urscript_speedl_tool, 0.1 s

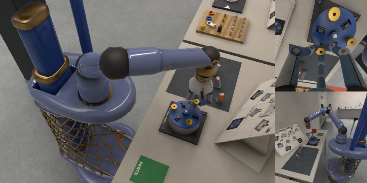R 228 852 618, 0 100 0, -82 0 58, 19, tips 0 -17 146, 15 8 147, -16 9 146. Base. Camera 1817, -1 78 62, 100 2 0

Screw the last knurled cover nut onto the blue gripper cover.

speedl(in_tool([0.003, -0.005, 0.028, 0.00, 0.00, 0.00]), a=5)
rq_move(247)
set_thumb([0.000, 0.000, 0.000])
set_index([0.000, 0.000, 0.000])
set_middle([0.009, -0.006, -0.009])
set_base([0.000, 0.000, 0.00])
